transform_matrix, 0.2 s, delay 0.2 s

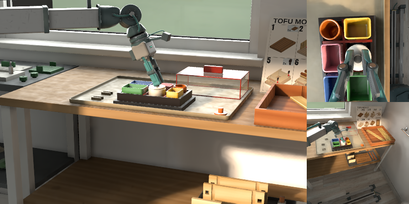R 478 -694 90, 0 -43 -90, -100 -1 0, 14. Base. Camera -1052 -1285 467, 90 36 -27, 37 -93 0
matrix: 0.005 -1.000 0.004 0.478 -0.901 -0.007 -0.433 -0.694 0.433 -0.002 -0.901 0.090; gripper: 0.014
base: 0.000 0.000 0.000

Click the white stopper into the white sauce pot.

matrix: 0.005 -1.000 0.004 0.478 -0.902 -0.007 -0.432 -0.695 0.432 -0.001 -0.902 0.077; gripper: 0.000
